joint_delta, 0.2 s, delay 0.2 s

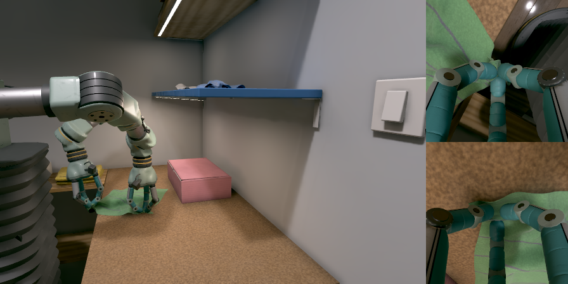R joints 97 7 -121 86 -99 71 101, 502 -5 12, 0 1 -100, -70 72 1, 10, tips 0 -13 143, 11 6 143, -11 7 144. L joints 94 21 -117 139 -146 82 -18, 332 46 30, 19 -16 -97, -50 -86 4, 1, tips 0 9 143, 7 -3 143, -8 -3 143. Torso joints 306. Base. Camera 461 -870 385, 30 94 -17, 95 -31 1

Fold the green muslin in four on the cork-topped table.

R496499499497501499497496t500501501i497498499m503498499 L500501500499501499499507t500485491i479511484m522511484 B500500500
